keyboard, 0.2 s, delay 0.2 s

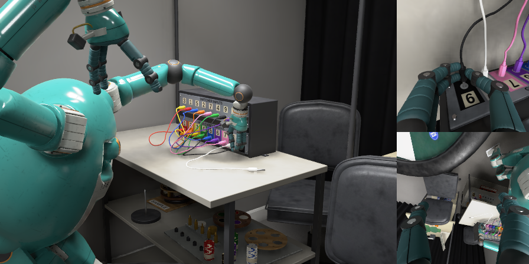R -142 98 815, 25 94 25, -83 7 56, 126, tips 0 -75 146, 12 74 147, -12 74 147. L 143 444 1622, -10 95 29, -46 -30 83, 6, tips 0 12 144, 12 -12 146, -12 -11 147. Base. Camera 490, 0 23 97, 100 0 0

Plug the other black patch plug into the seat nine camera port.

L> d7 w5 x6 thumb 0 -5 -4 index 0 5 -3 middle 0 4 -3
